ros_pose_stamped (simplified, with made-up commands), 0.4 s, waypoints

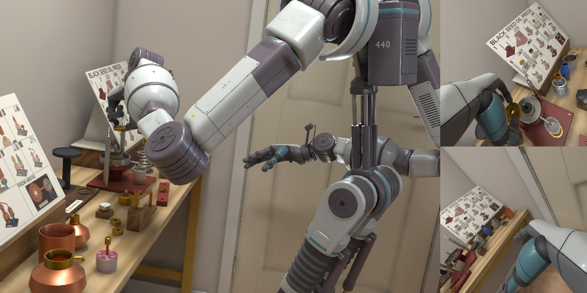R 390 -166 68, 37 83 -42, 87 -46 -16, 119, tips 21 -14 152, 30 130 154, 6 130 154. L 632 262 195, -1 -1 -100, -100 1 1, 24, tips 24 -27 134, 26 -88 136, 9 -55 79. Base. Camera -663 1419 634, 59 -76 -26, -77 -63 11
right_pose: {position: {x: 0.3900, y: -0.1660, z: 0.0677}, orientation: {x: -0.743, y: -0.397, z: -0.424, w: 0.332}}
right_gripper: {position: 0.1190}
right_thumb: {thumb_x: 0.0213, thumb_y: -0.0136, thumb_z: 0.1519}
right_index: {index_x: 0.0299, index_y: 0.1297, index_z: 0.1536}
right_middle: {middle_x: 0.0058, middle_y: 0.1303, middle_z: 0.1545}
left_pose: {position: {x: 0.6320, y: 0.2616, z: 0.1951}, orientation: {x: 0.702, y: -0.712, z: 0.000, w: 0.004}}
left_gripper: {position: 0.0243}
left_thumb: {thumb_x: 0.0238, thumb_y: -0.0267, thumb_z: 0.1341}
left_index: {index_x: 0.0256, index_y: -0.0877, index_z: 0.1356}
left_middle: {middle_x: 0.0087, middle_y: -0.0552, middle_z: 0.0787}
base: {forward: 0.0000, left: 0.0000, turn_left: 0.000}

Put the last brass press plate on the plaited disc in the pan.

right_pose: {position: {x: 0.3899, y: -0.1661, z: 0.0679}, orientation: {x: -0.742, y: -0.397, z: -0.425, w: 0.332}}
right_thumb: {thumb_x: 0.0212, thumb_y: -0.0135, thumb_z: 0.1519}
right_index: {index_x: 0.0300, index_y: 0.1295, index_z: 0.1536}
right_middle: {middle_x: 0.0057, middle_y: 0.1302, middle_z: 0.1545}
left_pose: {position: {x: 0.6778, y: 0.2410, z: 0.1497}, orientation: {x: 0.706, y: -0.709, z: 0.004, w: 0.001}}
left_gripper: {position: 0.0094}
left_thumb: {thumb_x: 0.0252, thumb_y: -0.0408, thumb_z: 0.1296}
left_index: {index_x: 0.0275, index_y: -0.0741, index_z: 0.1305}
left_middle: {middle_x: 0.0087, middle_y: -0.0553, middle_z: 0.0787}
base: {forward: 0.0000, left: -0.0001, turn_left: 0.000}
